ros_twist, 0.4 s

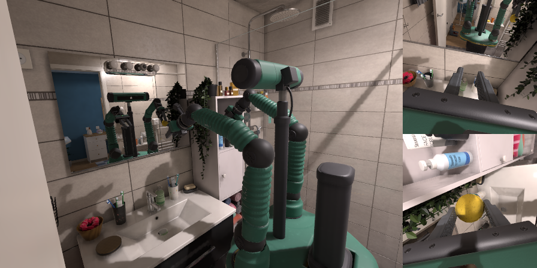R 454 -192 514, 67 6 -74, -74 3 -67, 61. L 538 146 526, 87 -16 -47, -18 -98 0, 31. Base. Camera -219 704 694, 68 -71 -18, -73 -69 -5

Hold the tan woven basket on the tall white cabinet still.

right_twist: {linear: {x: 0.000, y: 0.000, z: 0.000}, angular: {x: 0.00, y: 0.00, z: 0.00}}
right_gripper: {position: 0.057}
left_twist: {linear: {x: 0.000, y: 0.000, z: 0.000}, angular: {x: 0.00, y: 0.00, z: 0.00}}
left_gripper: {position: 0.031}
cmd_vel: {linear: {x: 0.000, y: 0.000}, angular: {z: 0.000}}
